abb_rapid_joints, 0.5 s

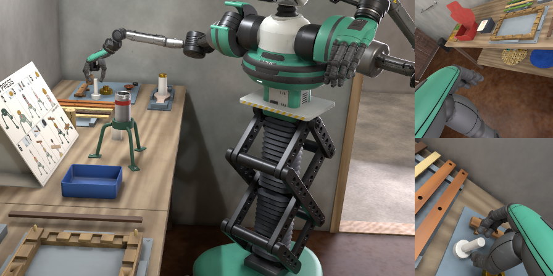R joints 139 126 -109 65 64 -58 -5, 159 -842 900, 0 0 -100, 58 -81 0, 32, tips 15 23 124, 24 69 126, 6 71 125, -10 40 66, -21 40 60. L joints 42 80 6 113 83 -98 22, 417 398 1198, 0 0 -100, -100 0 0, 96, tips 15 12 123, 21 -106 124, 4 -106 125, -13 -107 122, -28 -104 102. Torso joints 271. Base. Camera 1531 911 1472, -73 -59 -35, -65 76 5
T_ROB_R: MoveAbsJ [138.6,126.1,-108.9,64.7,64.0,-58.0,-4.8], vmax, fine, tool0;
T_ROB_R: g_MoveTo 31.7;
T_ROB_R: Set_thumb [15.0,23.2,124.3];
T_ROB_R: Set_index [23.7,69.2,125.7];
T_ROB_R: Set_middle [6.5,70.6,125.0];
T_ROB_R: Set_ring [-9.9,40.1,66.2];
T_ROB_R: Set_little [-21.4,39.6,59.7];
T_ROB_L: MoveAbsJ [41.8,80.5,5.6,113.4,83.1,-97.9,22.4], vmax, fine, tool0;
T_ROB_L: g_MoveTo 96.0;
T_ROB_L: Set_thumb [15.0,12.0,123.1];
T_ROB_L: Set_index [21.1,-105.7,124.2];
T_ROB_L: Set_middle [4.0,-106.2,125.3];
T_ROB_L: Set_ring [-12.5,-106.9,121.5];
T_ROB_L: Set_little [-28.1,-104.4,102.2];
Set_torso [270.6];
Set_base [0.0,0.0,0.0];

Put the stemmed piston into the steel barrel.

T_ROB_R: MoveAbsJ [138.6,126.1,-108.9,64.8,64.0,-57.9,-4.8], vmax, fine, tool0;
T_ROB_R: g_MoveTo 21.9;
T_ROB_R: Set_thumb [15.0,29.3,124.2];
T_ROB_R: Set_index [23.7,65.0,125.2];
T_ROB_R: Set_middle [6.4,65.0,125.1];
T_ROB_R: Set_ring [-9.9,40.7,65.9];
T_ROB_R: Set_little [-21.2,39.7,59.9];
Set_base [0.1,0.1,0.0];
